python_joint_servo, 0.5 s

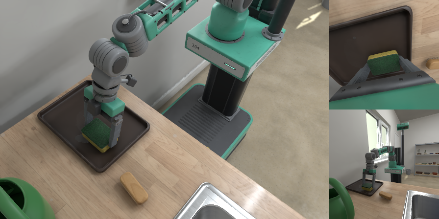R joints 1 26 52 29 -1 58 -1, 721 -13 31, 26 0 -97, 0 100 0, 94. Torso joints 541. Camera 972 395 748, -49 -36 -79, -64 76 6
arm.servo_j([0.024, 0.447, 0.915, 0.508, -0.010, 1.009, -0.014])
arm.gripper.move(0.094)
torso.move(0.541)

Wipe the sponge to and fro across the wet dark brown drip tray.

arm.servo_j([0.161, 0.541, 0.837, 0.467, -0.084, 1.034, -0.082])
